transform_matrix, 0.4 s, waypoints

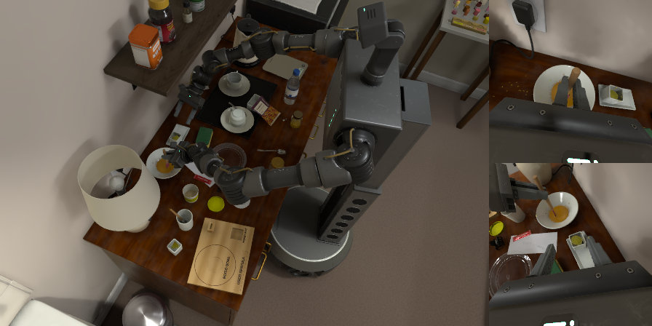R 727 -96 148, 31 66 -68, 91 -42 0, 60. L 751 97 120, 81 -15 -57, -18 -98 0, 11. Base. Camera 342 865 1458, 4 -51 -86, -98 -18 6
right matrix: 0.281 0.910 0.306 0.727 0.621 -0.415 0.665 -0.096 0.732 0.003 -0.681 0.148; gripper: 0.060
left matrix: 0.557 -0.184 0.810 0.751 -0.102 -0.983 -0.152 0.097 0.824 0.002 -0.566 0.120; gripper: 0.011
base: 0.000 0.000 0.000

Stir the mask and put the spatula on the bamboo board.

right matrix: 0.281 0.910 0.306 0.727 0.621 -0.416 0.665 -0.096 0.732 0.003 -0.681 0.148
left matrix: 0.557 -0.184 0.810 0.774 -0.103 -0.983 -0.152 0.090 0.824 0.002 -0.567 0.119; gripper: 0.000
